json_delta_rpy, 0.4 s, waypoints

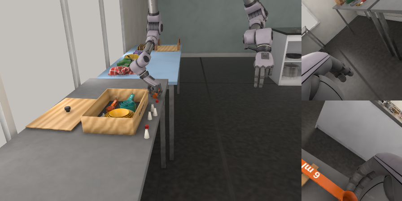R 153 -177 22, 0 0 -100, -8 100 0, 27, tips 15 26 125, 22 69 125, 5 67 126, -11 40 64, -27 38 58. L 331 400 210, 0 0 -100, -100 0 0, 96, tips 15 10 123, 26 -104 125, 5 -104 125, -11 -40 66, -27 -38 59. Base. Camera 1503 261 573, -87 -30 -38, -31 95 -4

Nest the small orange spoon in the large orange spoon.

{"right": {"position": {"x": 12.6, "y": -6.4, "z": 60.0}, "grip": 0.12, "thumb": {"thumb_x": 0.3, "thumb_y": 5.0, "thumb_z": -0.9}, "index": {"index_x": -0.1, "index_y": -1.3, "index_z": -0.3}, "middle": {"middle_x": 0.0, "middle_y": -3.8, "middle_z": -1.0}, "ring": {"ring_x": 0.0, "ring_y": 1.0, "ring_z": -3.5}, "little": {"little_x": 0.0, "little_y": 1.0, "little_z": -2.8}}, "left": {"position": {"x": -0.4, "y": -0.2, "z": -0.1}, "rotation": {"roll": 0.0, "pitch": -0.3, "yaw": -0.3}, "thumb": {"thumb_x": 0.1, "thumb_y": 0.5, "thumb_z": 0.1}, "index": {"index_x": -0.4, "index_y": -0.1, "index_z": 0.4}, "middle": {"middle_x": 0.0, "middle_y": 0.7, "middle_z": 0.0}, "ring": {"ring_x": 0.0, "ring_y": 0.0, "ring_z": 0.1}, "little": {"little_x": -0.1, "little_y": 0.0, "little_z": 0.1}}, "base": {"forward": 0.0, "left": 0.1, "turn_left": 0.0}}
